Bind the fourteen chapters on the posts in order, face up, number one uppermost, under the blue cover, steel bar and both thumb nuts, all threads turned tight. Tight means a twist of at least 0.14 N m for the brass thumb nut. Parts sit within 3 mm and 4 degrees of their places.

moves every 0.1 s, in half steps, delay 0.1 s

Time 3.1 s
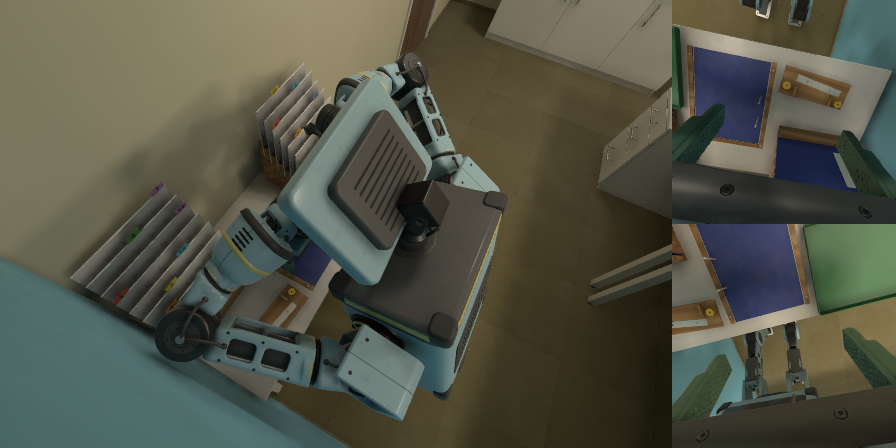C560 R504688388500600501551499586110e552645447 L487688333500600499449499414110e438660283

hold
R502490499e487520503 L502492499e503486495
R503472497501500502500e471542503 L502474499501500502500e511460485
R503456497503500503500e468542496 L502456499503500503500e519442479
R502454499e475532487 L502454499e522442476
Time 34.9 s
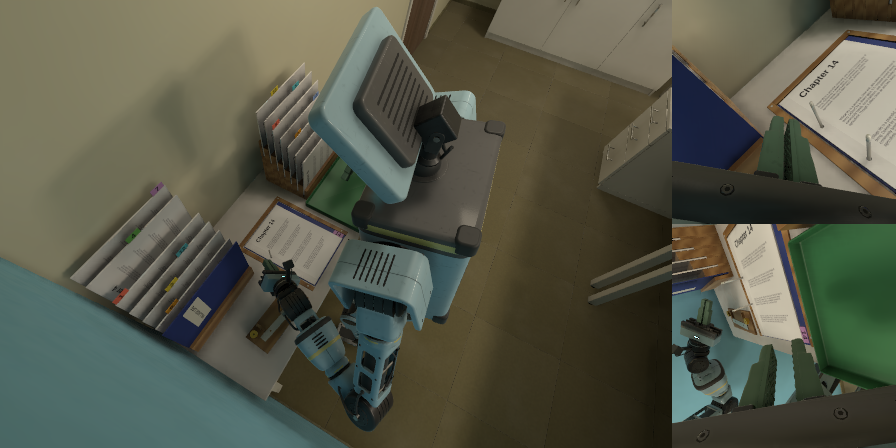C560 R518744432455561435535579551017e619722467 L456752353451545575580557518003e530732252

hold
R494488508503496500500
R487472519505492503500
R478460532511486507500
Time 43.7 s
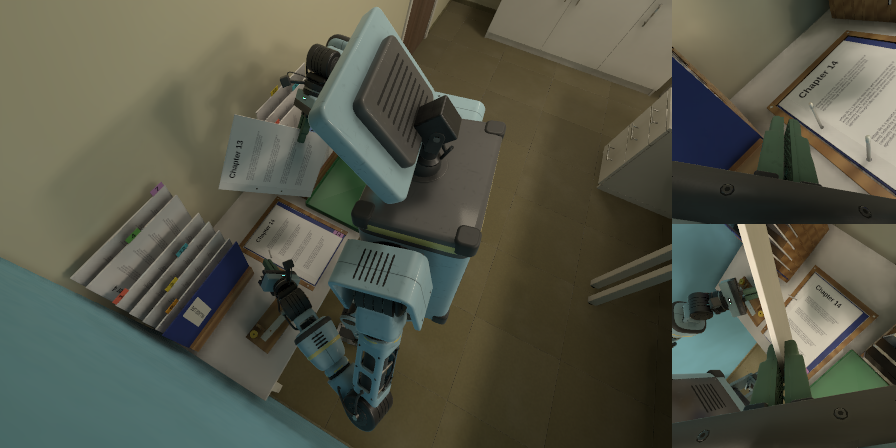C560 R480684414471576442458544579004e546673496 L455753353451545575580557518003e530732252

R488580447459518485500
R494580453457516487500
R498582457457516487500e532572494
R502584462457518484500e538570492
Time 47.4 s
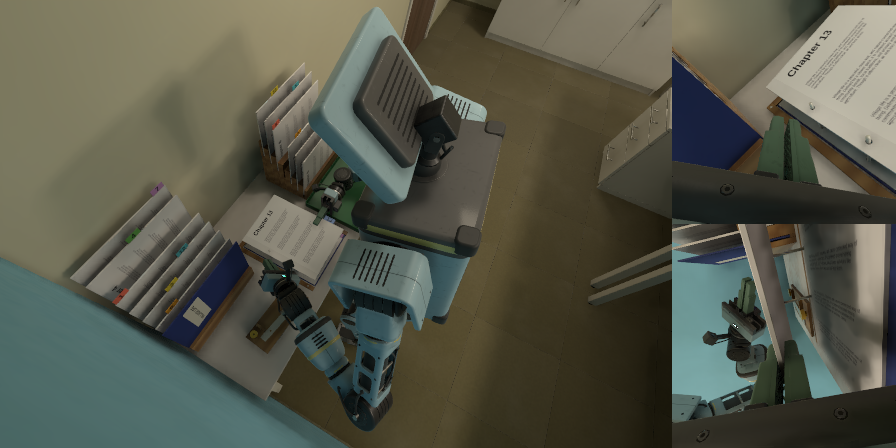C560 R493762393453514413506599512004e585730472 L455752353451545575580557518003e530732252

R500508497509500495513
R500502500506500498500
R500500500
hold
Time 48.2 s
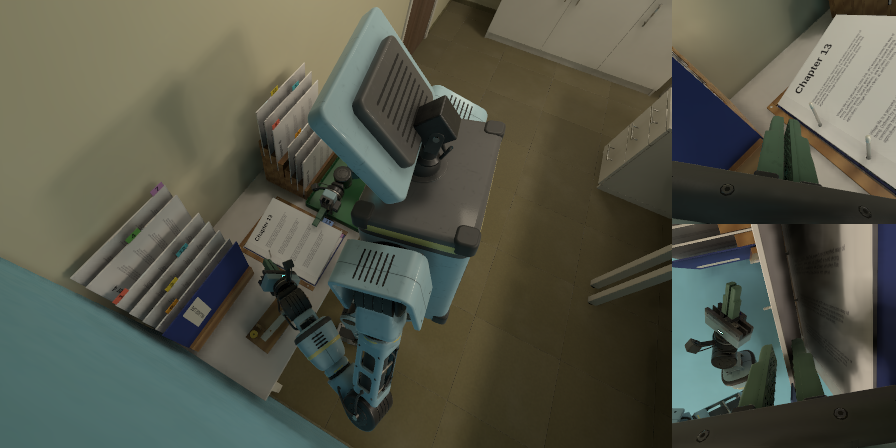C560 R492763393454522414510598519017e582728475 L455753353451545575580557518003e530732252

R502514506516500491500
R506518510521500490500
R510524518524498488500
R515530527529498485500
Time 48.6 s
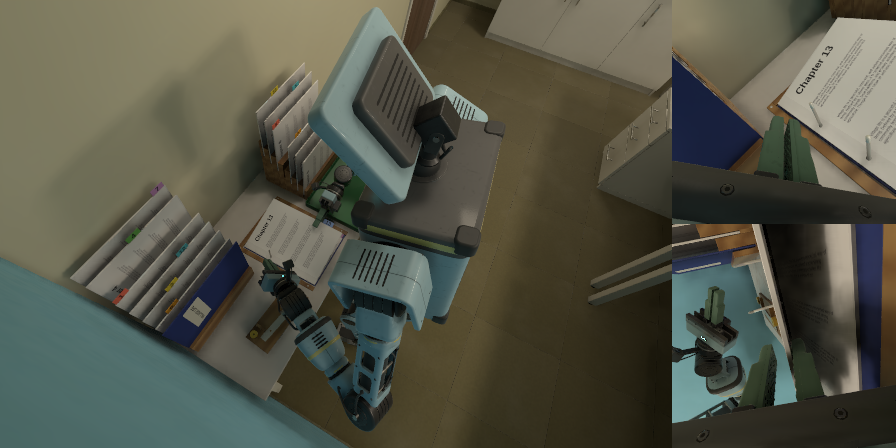C560 R494767394456536418517593532017e577721482 L455753353451545575580557518003e530732252

R517532535533500483500
R520530541533502483500
R518522540527502485500
R517510535518500490500
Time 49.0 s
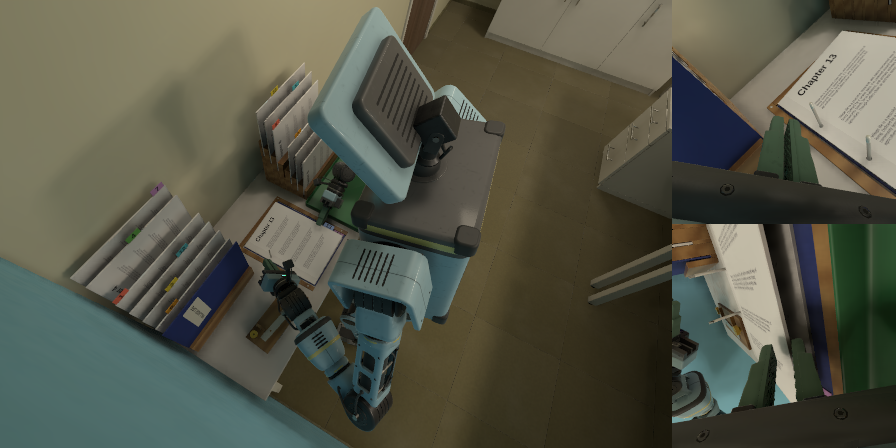C560 R497773402461559429528581552017e573713488 L455753353451545575580557518003e530732252

R516488534
R515462529e516460525
R507430518489498502500
R498408504474496504500
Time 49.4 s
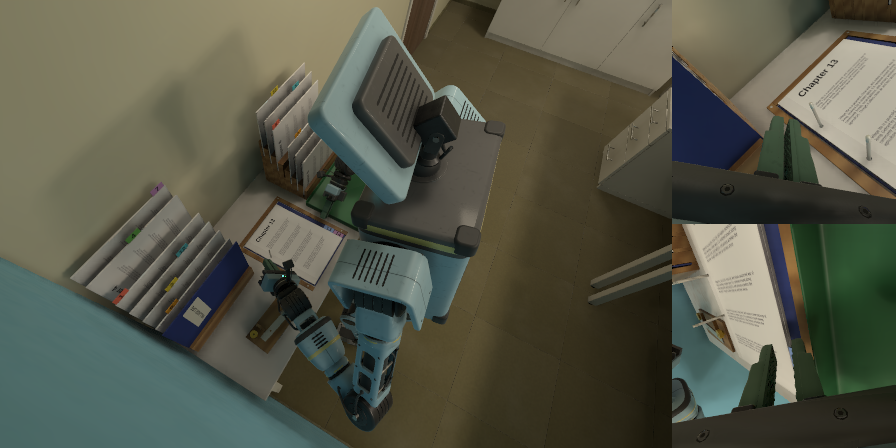C560 R501768408463563431530578555017e577706493 L455752353451545575580557518003e530732252

R493408495467496507500
R498418491462498511500
R512438495463502516500
R527456501465504517500
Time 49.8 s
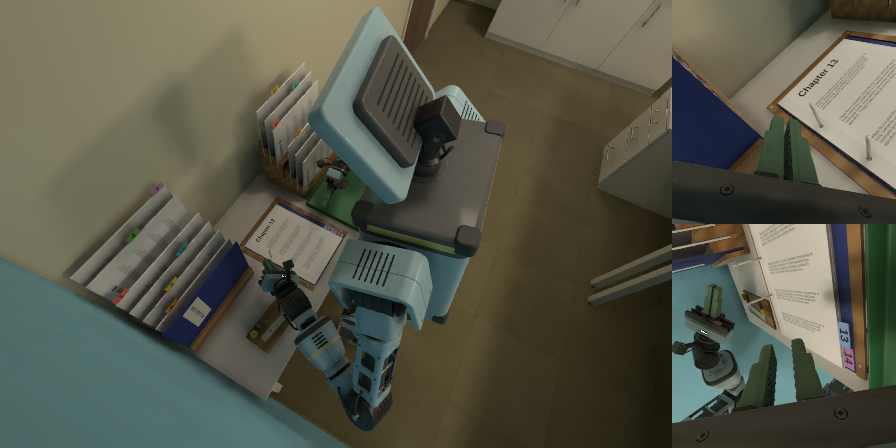C560 R501750408461542418524591535017e584703494 L455753353451545575580557518003e530732252

R542474506470508518500
R552484511475512516500
R558488516479512515500e581494483
R561490519483510514500
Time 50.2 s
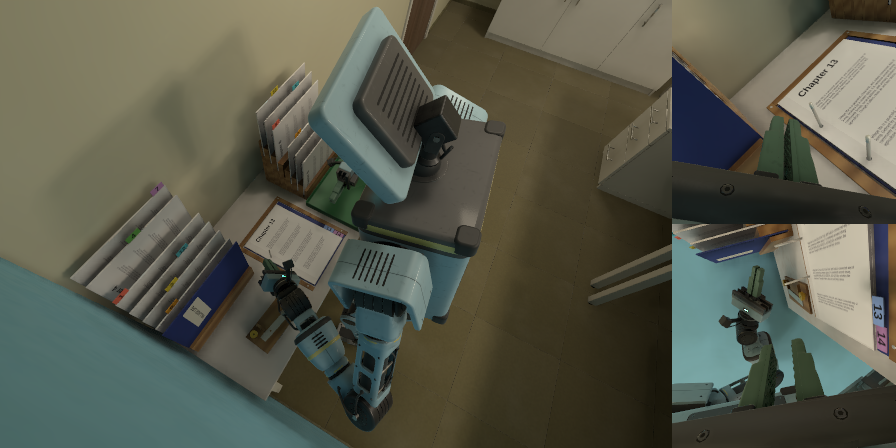C560 R510744410452519414513598514017e601704490 L455753353451545575580557518003e530732252

R564490522488510513500
R565488523488510513500
R559488520491508511500
R553490518492506507500
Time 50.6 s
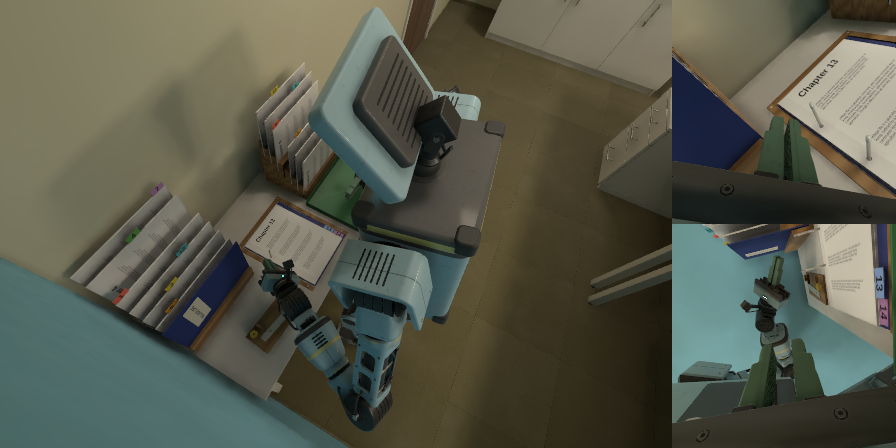C560 R524742414445506417504600504017e616698488 L455752353451545575580557518003e530732252

R550490518492506507500
R543488516492506507500
R534482513e545488472
R523484509497502503500e531488481
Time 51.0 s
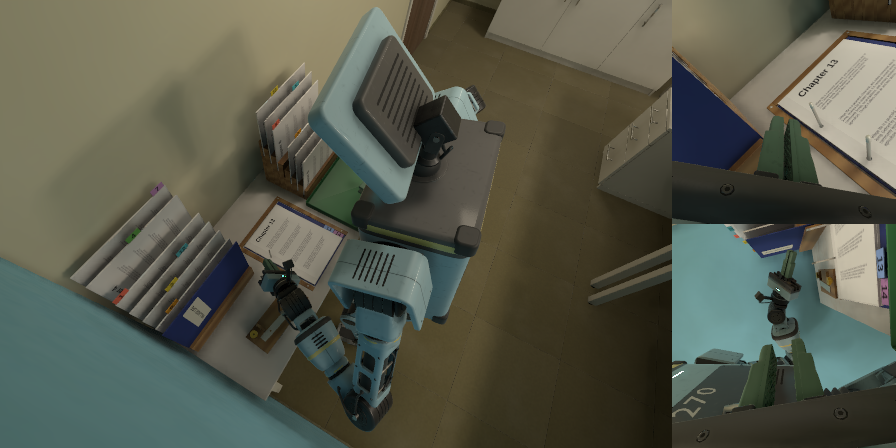C560 R534739418441499419500600499017e627694482 L455752353451545575580557518003e530732252

R511492504
hold
hold
hold
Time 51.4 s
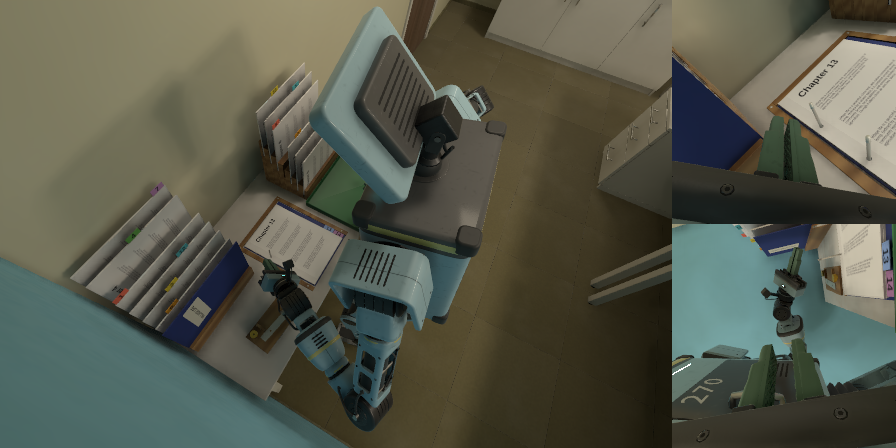C560 R536737419441498420499600498017e629693481 L455753353451545575580557518003e530732252

hold
hold
R499502498
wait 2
R500500500
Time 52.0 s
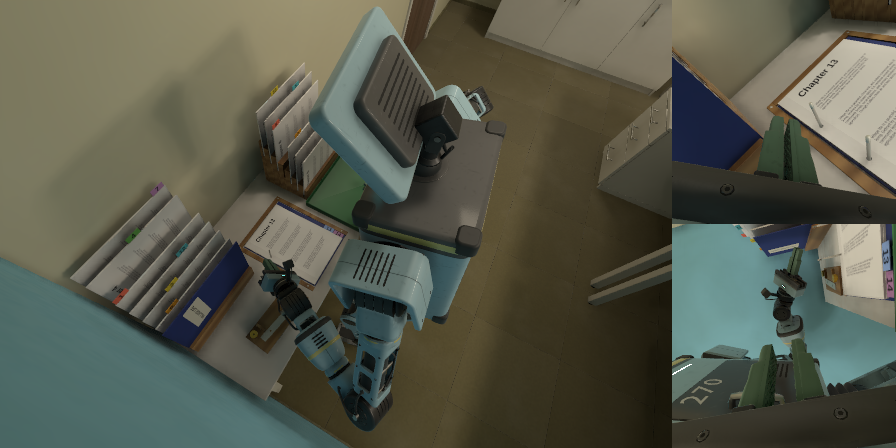C560 R536737418441498420499600498017e629693481 L455753353451545575580557518003e530732252

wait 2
B500501505
B499503514
B498506526
B498508536
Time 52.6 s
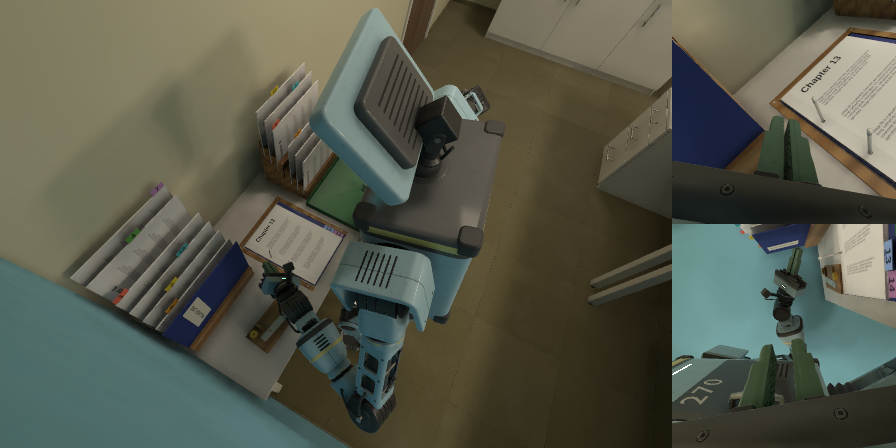C560 R534737416444498417499600498017e624693482 L456752348448545573579557522003e534732250

B497510545
B496512554
B496513562
B496514567
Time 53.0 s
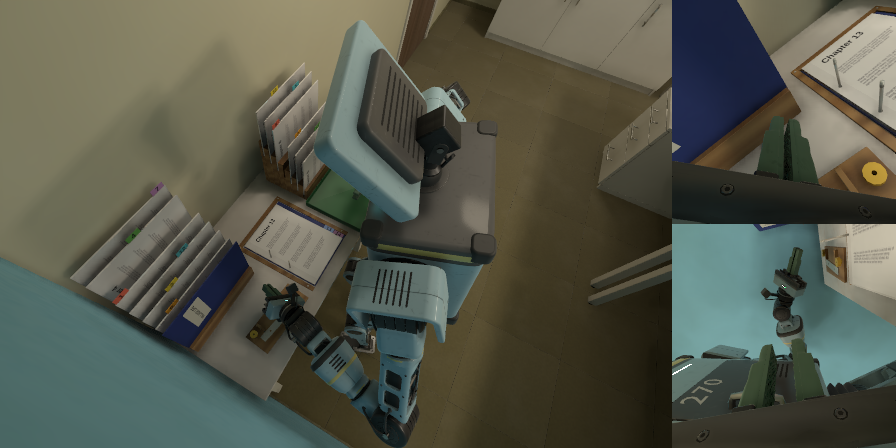C560 R524737406458498409499600498017e603693485 L459752326437545563575557534003e552732242

B495515572
B495516575
B495517578
B495517578
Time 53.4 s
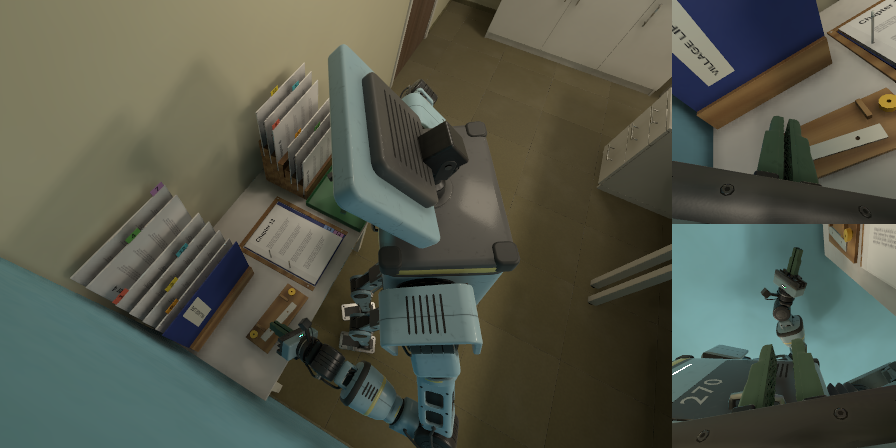C560 R514737389480498402500600498017e572693485 L468752296424545547565557550003e578732236

B495516577
B495515574
B495515570
B495514565
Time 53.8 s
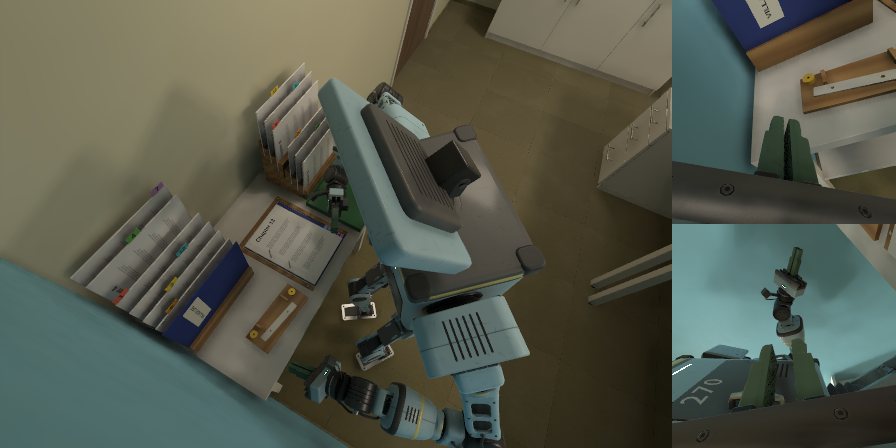C560 R508737371503498400500600498017e543693477 L485752270415545529552557564003e606732236

B496513558
B497511550
B498509541
B498506531
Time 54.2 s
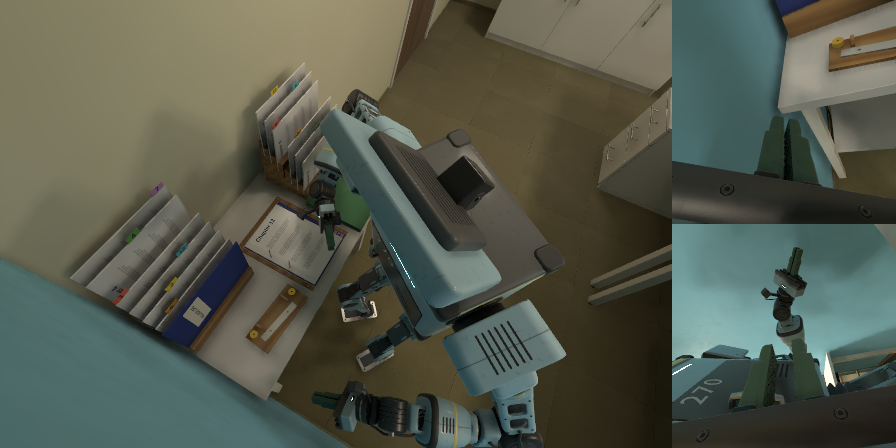C560 R507737357519498402500600498017e524693468 L500753254412545515541557571003e624732239

B499504521
B499502510
hold
hold
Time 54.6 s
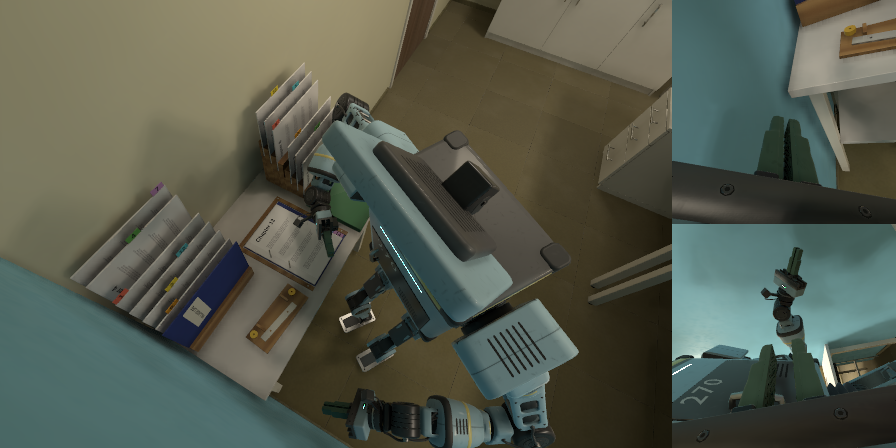C560 R507737354523498403500600498017e520693465 L504753250411545512538557573003e629732241

hold
hold
hold
R489490496503500503500e498496501 L492500515500502500500
R476480494506498510500e494490502 L480502535501504502500
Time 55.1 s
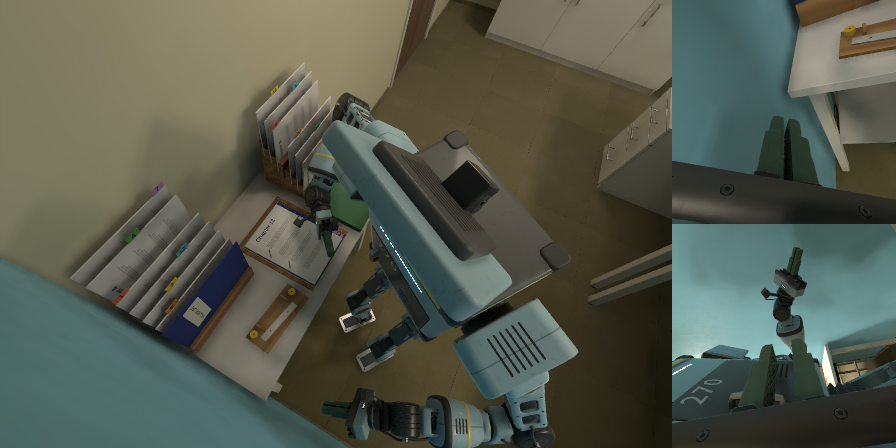C560 R506737354522498403500600498017e520693465 L503753251411545512538557573003e628732242

R465476490513496518500e484482503 L466504558501510504500
R457474490518496524500e479476503 L456506580501518504500
R446472489523494533500e466466503 L446506597501524507500
R437472491526492536500e453462498 L441508606502528509500
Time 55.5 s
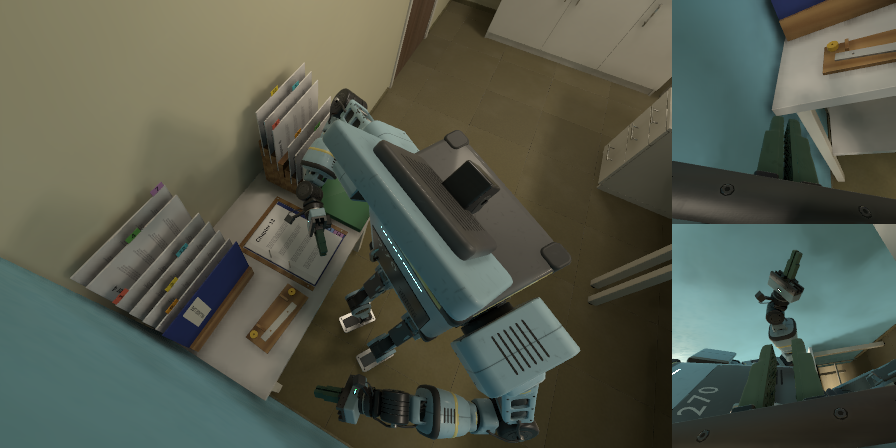C560 R498731352524513404484598509017e515688466 L495753265412542521544558569003e618739246

R426470497526490536500e449458496 L440506612504532507500
R416466501527490538500e444450493 L439504613504534507500
R407462506530490535500e441450487 L440506615502534506500
R403458510530490535500 L444504613501534502500
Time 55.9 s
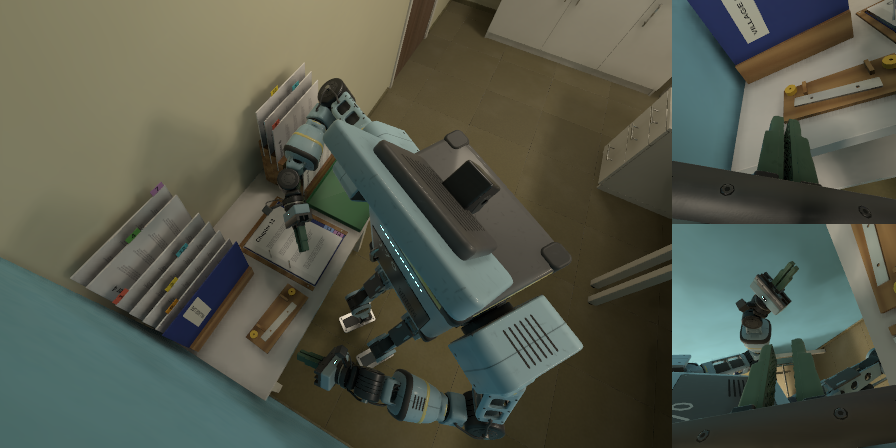C560 R481724352524540411457586527017e502677464 L482755290417536542555559558003e598743245

R401452511530490535500 L446498612500534500500
R400448509531490534500 L446498615499534498500
R403444507532492531500 L447496614497532497500
R403442504532492531500 L450494614496530495500e388486533
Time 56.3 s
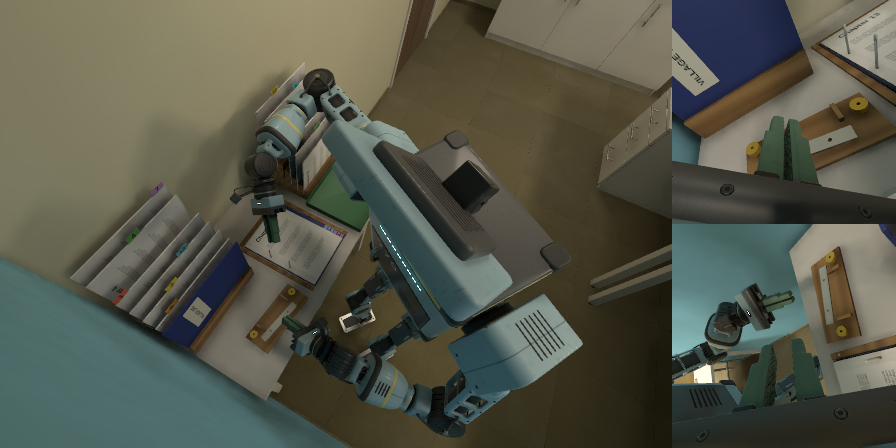C560 R459714354517565426435564540017e490666458 L470755315430536562568560543003e575744250

R403440504533492532500 L453492614493528495500e389480540
R405440503533492532500 L455490610492526494500
R406440501533494532500 L458492602493522492500
R408442500533494532500 L465492588495518494500
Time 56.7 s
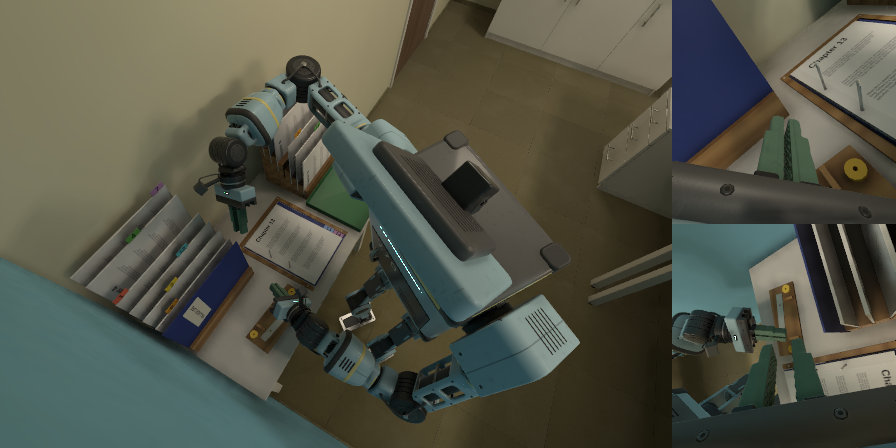C560 R440702355505582443421539548017e481653450 L461754337444541572576559527003e557740257

R411448497532494531500 L472494566496512495500
R421458497529494528500e472446443 L481496543
R438480498523496520500 L490500519
R455502497516498515500
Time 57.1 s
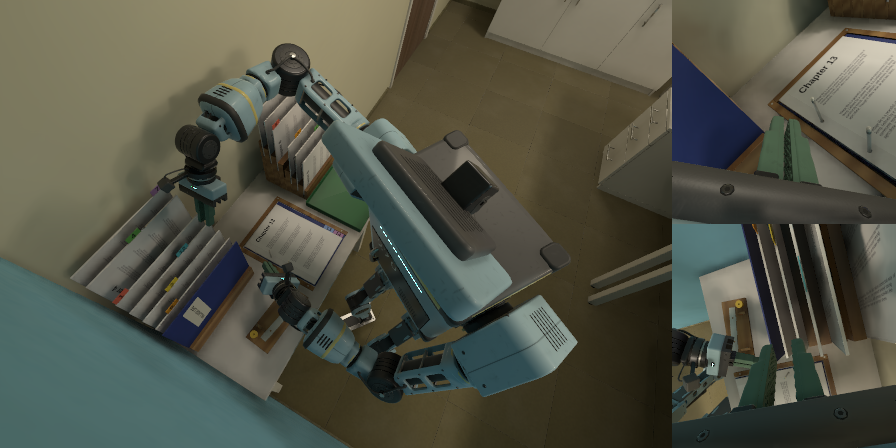C560 R419690354486593465413505549017e472636435 L455753353452545576580557518003e544735268

R472520498509498511500
R486526499
R496520501501500502500
hold
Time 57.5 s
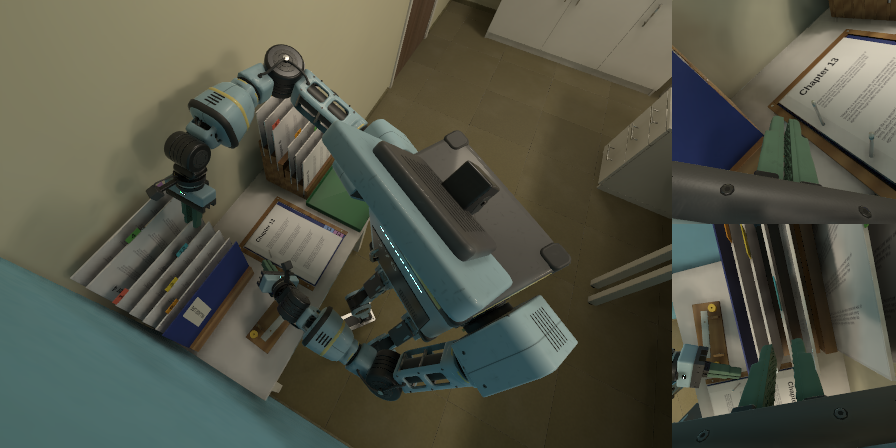C560 R414694354481594471412497548017e470636432 L455753353452545575580557518003e544735268

hold
hold
R496510493500500500497
R493520485
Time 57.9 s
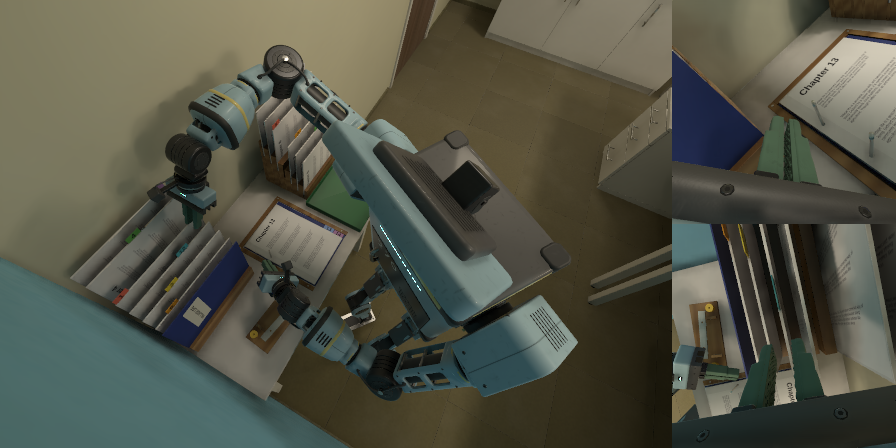C560 R414694354481594471412497548017e470636431 L455753353452545575580557518003e544735268

R486530478 L500500500
R482536473
R485538473
R488534476500502500500
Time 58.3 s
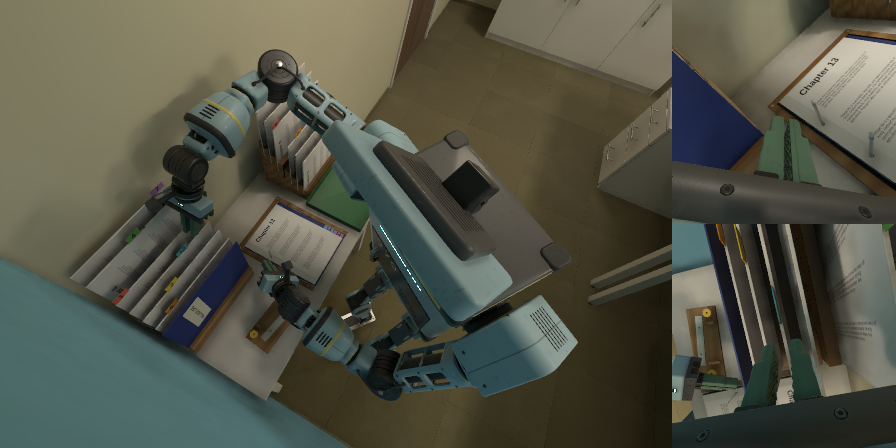C560 R411701349481594471412497548014e466636425 L455753353452545575580557518003e544735268

R490534479499502498500
R492538481
R493538482
R491534484
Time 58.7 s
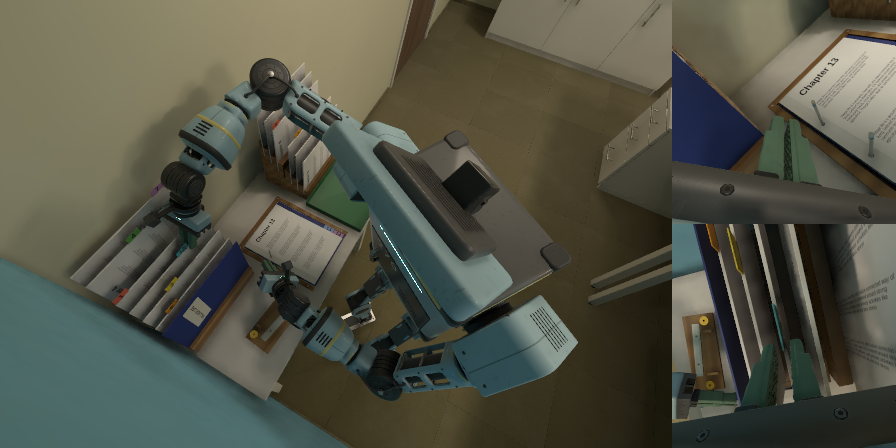C560 R409710344482594471413498549014e462638420 L455753353452545575580557518003e544735268

R494528487499500498500
R497524490
R498514494
hold
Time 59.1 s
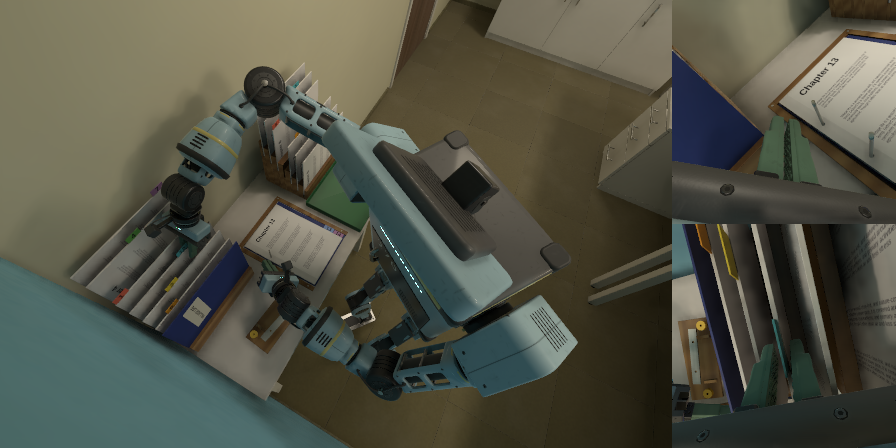C560 R408715342482594471413499549014e461640418 L455753353452545575580557518003e544735268

hold
R500500500500500500486
hold
hold
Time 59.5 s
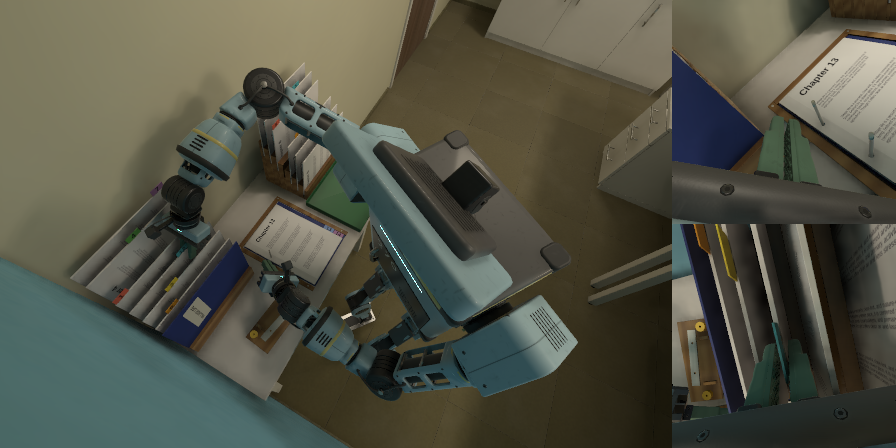C560 R407716342482594470413499549004e461640417 L455753353452545575580557518003e544735268

hold
hold
hold
R500484500
R502468499
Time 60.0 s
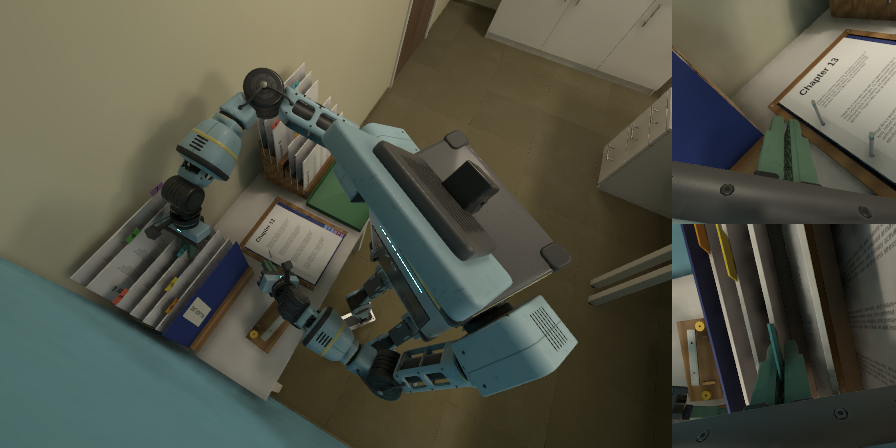C560 R407715342483594471413499549004e461640418 L455753353452545575580557518003e544735268

R500456497500500500500
R502454499
R502444499
R502434499
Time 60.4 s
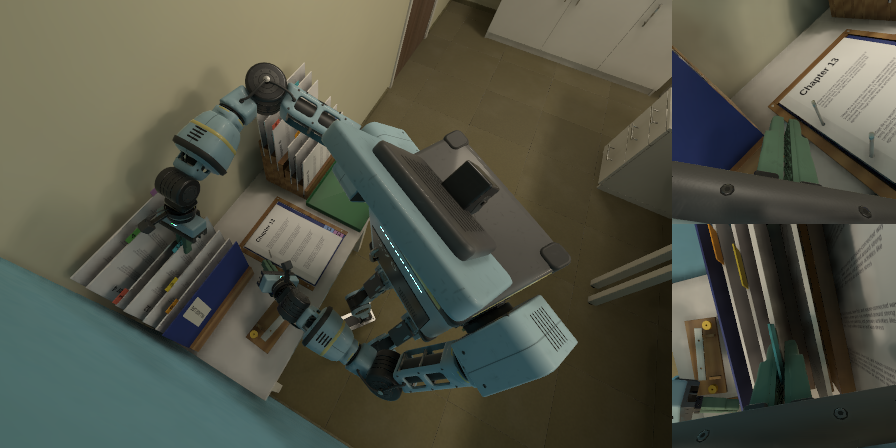C560 R408704342482594471412498548004e462636418 L455753353452545575580557518003e544735268

R502430506497500500500
R503432516494500500500
R504430536487500498500
R508420556480500496500
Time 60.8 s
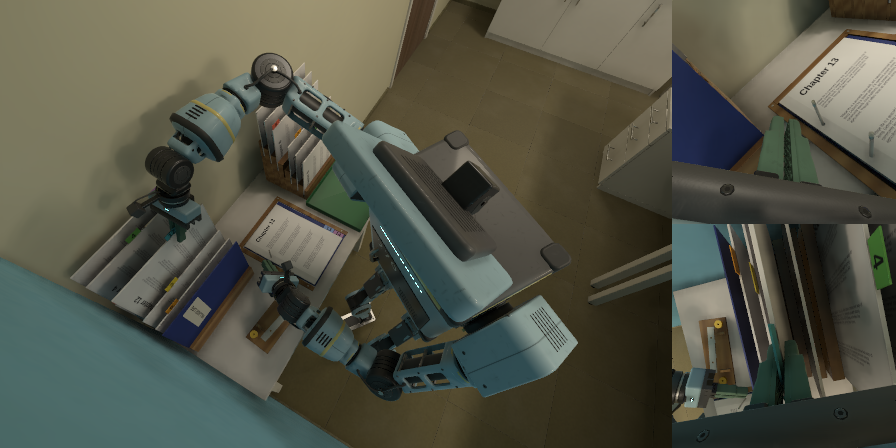C560 R408689345484593467412502548004e466633423 L455753353452545575580557518003e544735268

R512418572473498497500
R514420580470498496500
R518428585466500495500
R520440585462500493500
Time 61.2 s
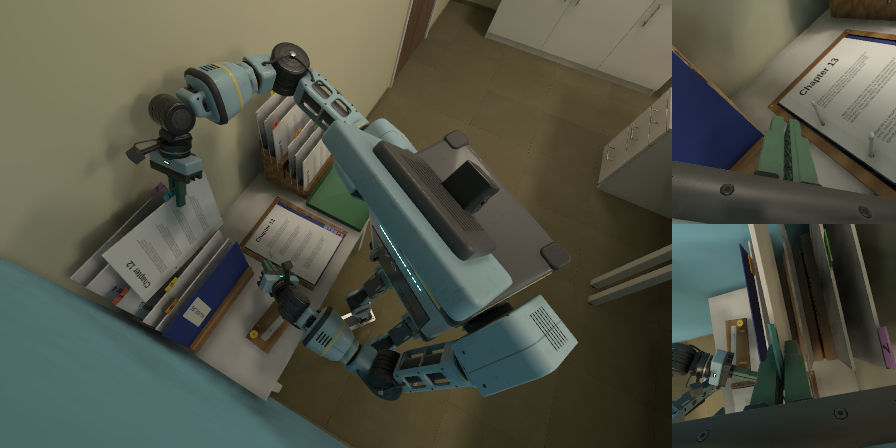C560 R411672362487584447412515546004e476640441 L455753353452545575580557518003e544735268

R524462574461502494500
R529482562461504494500
R539504548459506493500
R547524536458508491500
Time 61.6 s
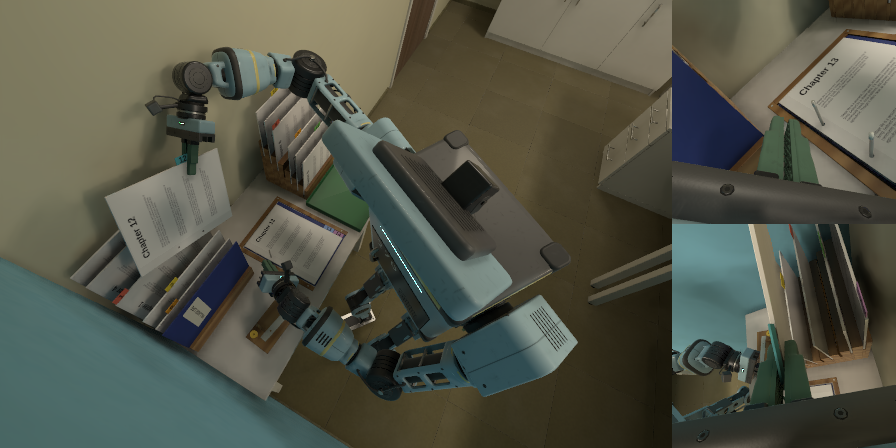C560 R417667375489568427414530541004e484651453 L455753353452545575580557518003e544735268

R556542526457512492500
R567554519457514492500e588624538
R574564516458518491500e607626527
R580570513460522490500e624624512
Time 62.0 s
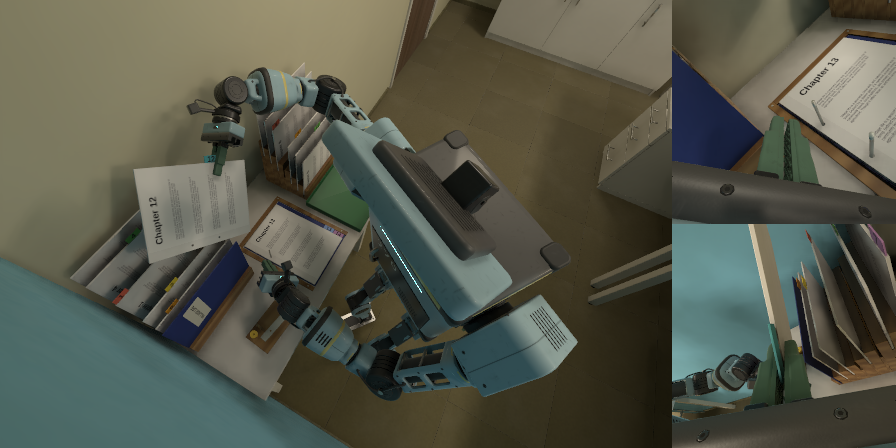C560 R432679381482538409421550537004e507684464 L455753353452545575580557518003e544735268

R583572513464524489500e639618496
R585572516466524487500e649604480
R585570519468526488500
R585572522470528486500
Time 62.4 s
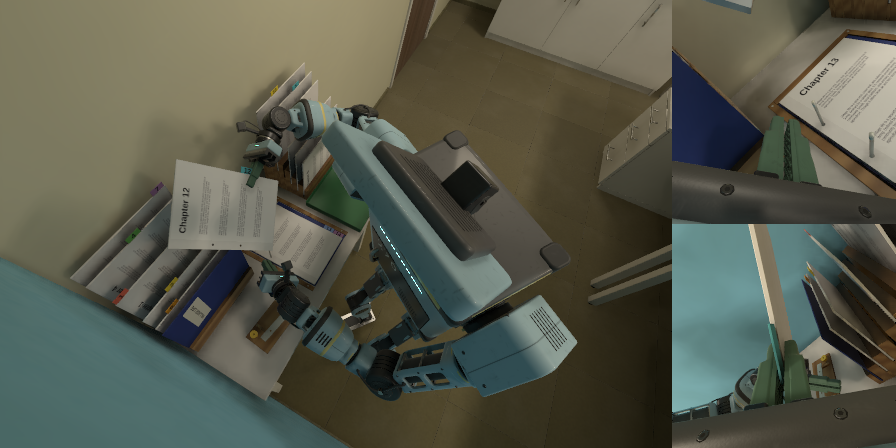C560 R451694384466516407434566536004e540707460 L455753353452545575580557518003e544735268

R584572528470528484500
R583572532472528482500e658532414
R581574533473528478500
R578574533474526475500
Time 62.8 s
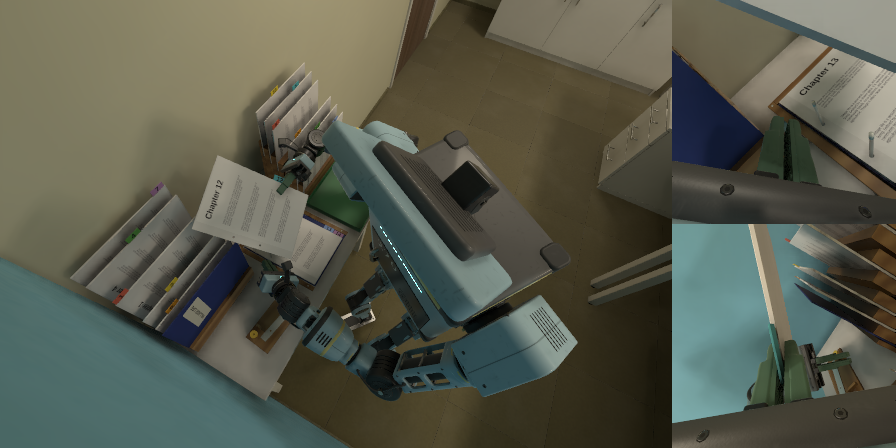C560 R469710391447503415452581533004e575715441 L455753353452545575580557518003e544735268

R569576528474524472500
R564580522474524470500
R557584511476522466500
R551586501477520464500e551474446
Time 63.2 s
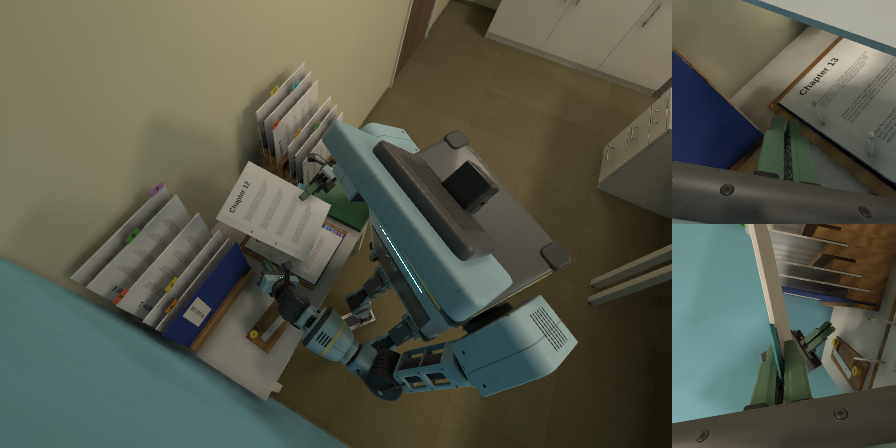C560 R483728396432502426478595522004e595711422 L455753353452545575580557518003e544735268

R546588492479520466500 Le497498497
R541588489481518469500
R529578488487510479500
R515568493494504487500
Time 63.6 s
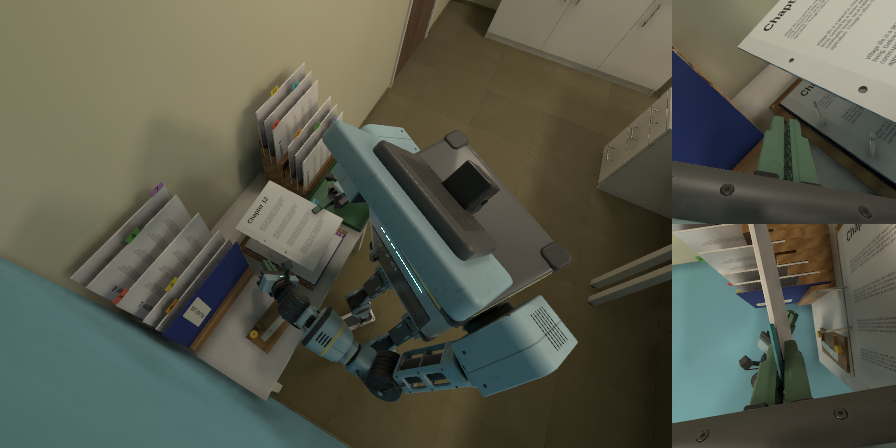C560 R492747394425509435503599510004e601709413 L455753353452545575580557518003e544735268

R505550496
R502534499
R500516500
R500504500
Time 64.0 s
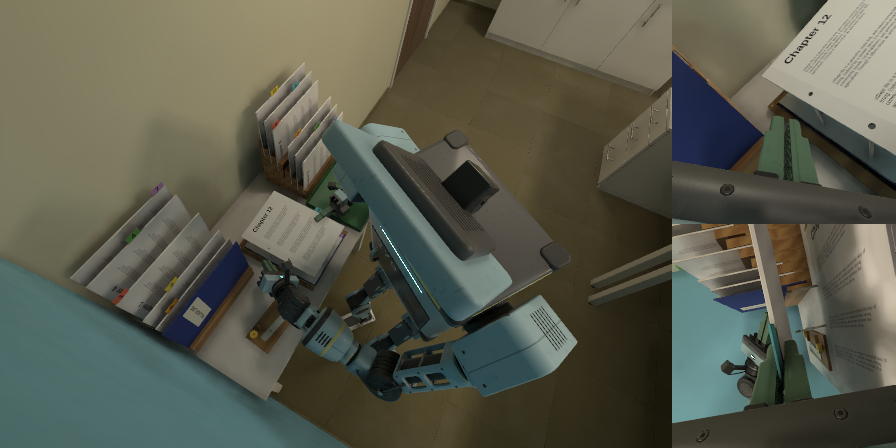C560 R493755393425510435506599509004e600712411 L455753353452545575580557518003e544735268

R500498500498502501500
R500498500
hold
hold
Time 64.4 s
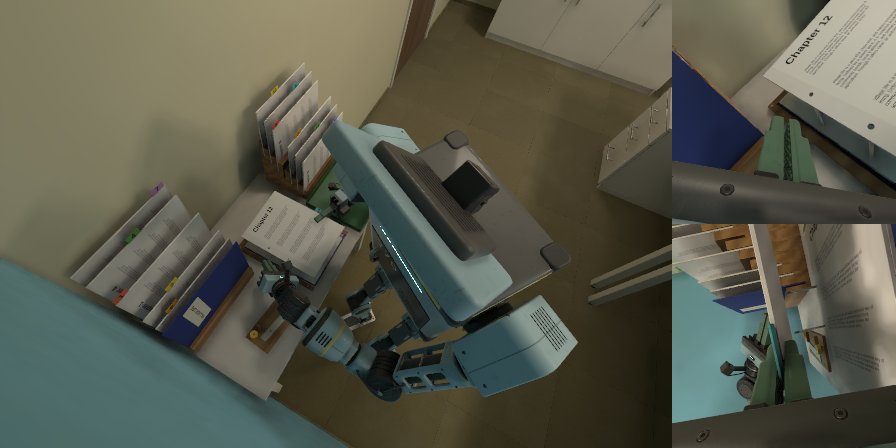C560 R493755393424510436506599509004e600712411 L455753353452545575580557518003e544735268

R499502498
R500506497
R502508499
R502510499
R499510498
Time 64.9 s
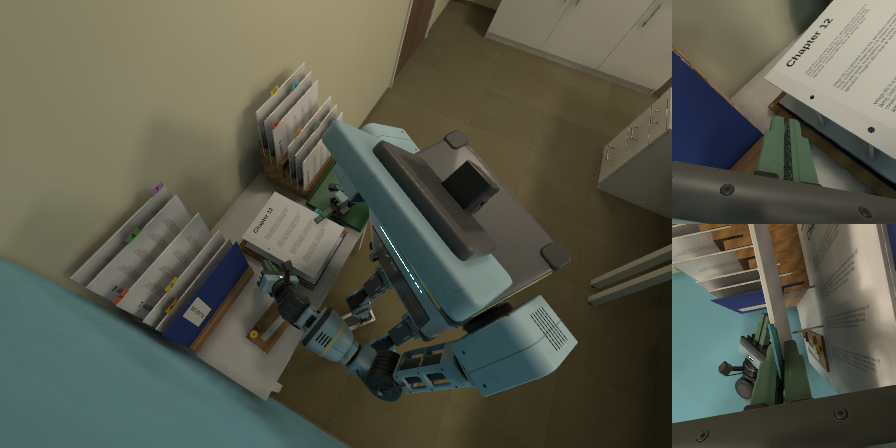C560 R493757393424510436506599509004e599713410 L455753353452545575580557518003e544735268

R499512498
hold
hold
R500502500
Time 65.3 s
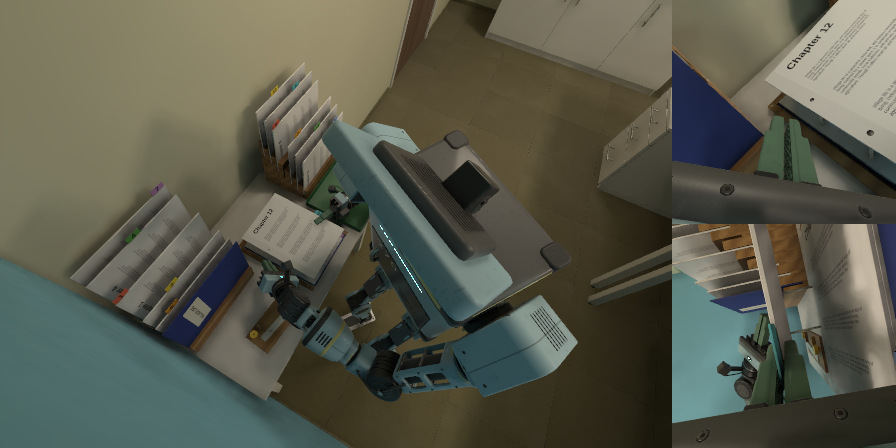C560 R493759393424509435505600508004e598714410 L455753353452545575580557518003e544735268

hold
R500498500
R500488500
R500478500
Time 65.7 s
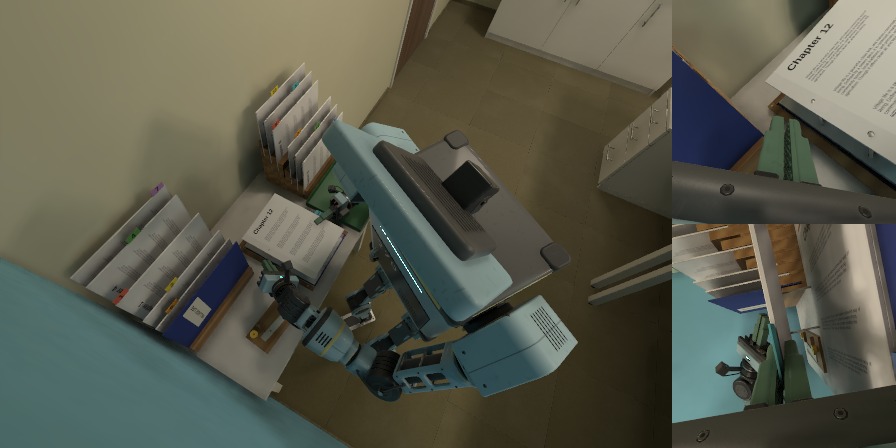C560 R493758393424510435505599509004e599714410 L455753353452545575580557518003e544735268

R500478500
R500486500
R500496500
R500504500
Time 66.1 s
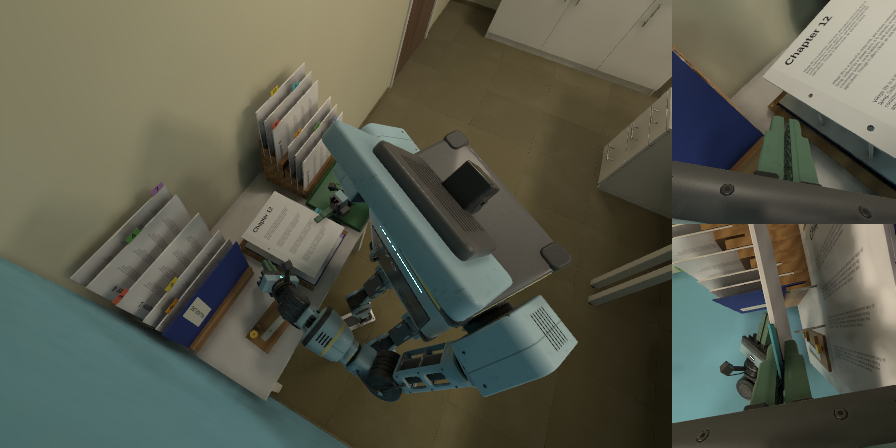C560 R493755393424510436506599509004e600712410 L455753353452545575580557518003e544735268

hold
hold
hold
R498500501500498503500
R497502503500496503500
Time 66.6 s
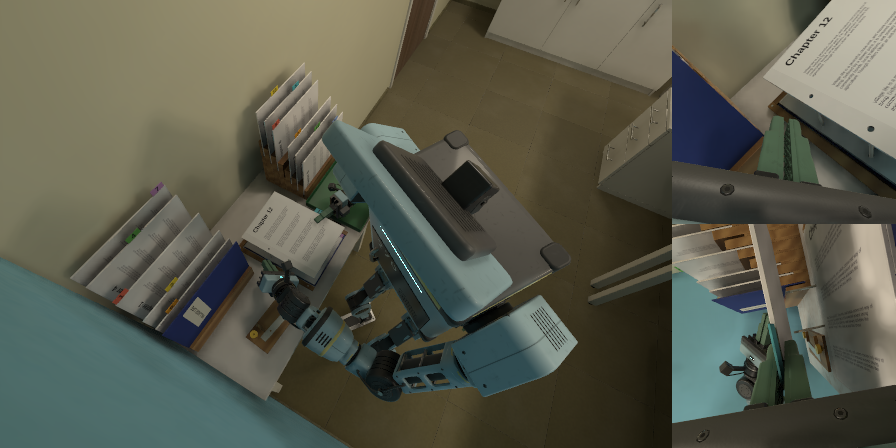C560 R493756393424510436506599509004e599713410 L455753353452545575580557518003e544735268

hold
hold
hold
R501502502
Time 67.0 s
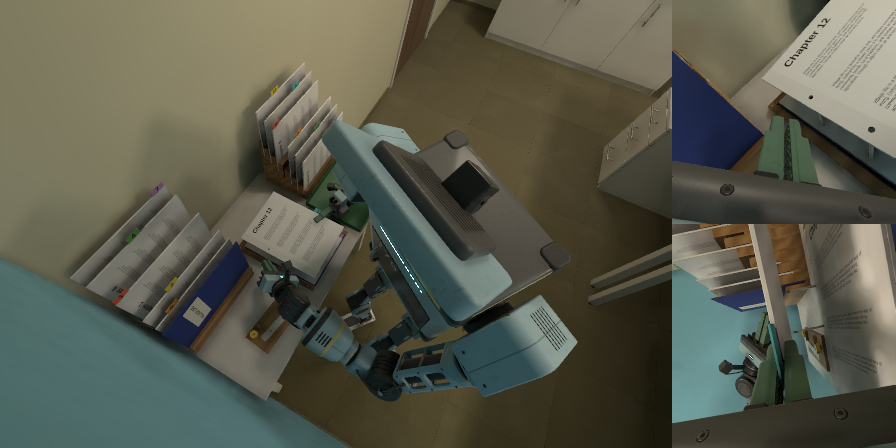C560 R492756393425510434505599509004e599713411 L455753353452545575580557518003e544735268

R501504502
R500508500
R500510500
R500510500
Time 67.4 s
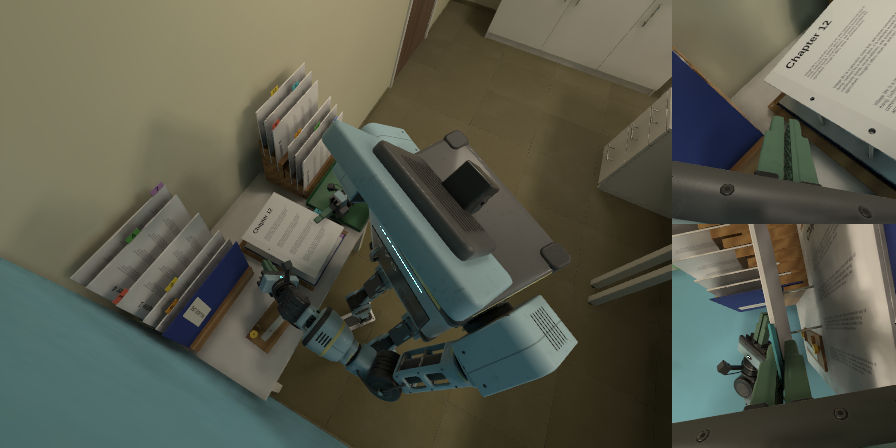C560 R492758393425509434505600509004e598714411 L455753353452545575580557518003e544735268

R500510500
R500508500
hold
hold
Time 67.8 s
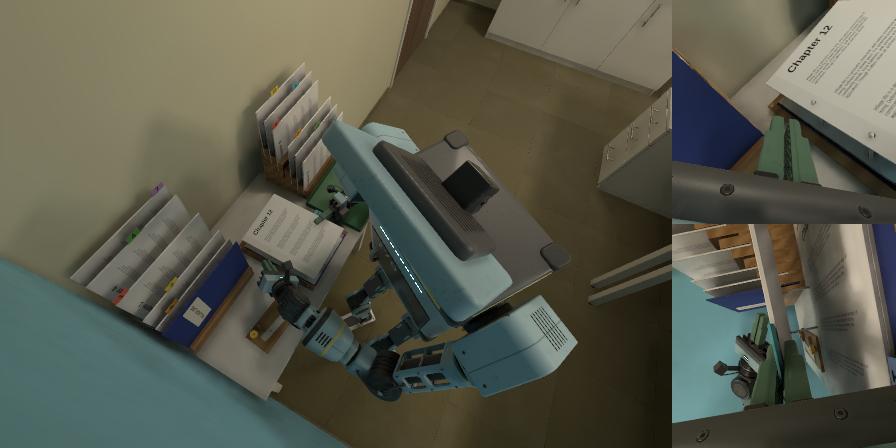C560 R492759393425510434505599509004e598715411 L455753353452545575580557518003e544735268

hold
R499502498506500498500
R499506496510500494500
R499506496510500494500
R499506498509500495513e503488516
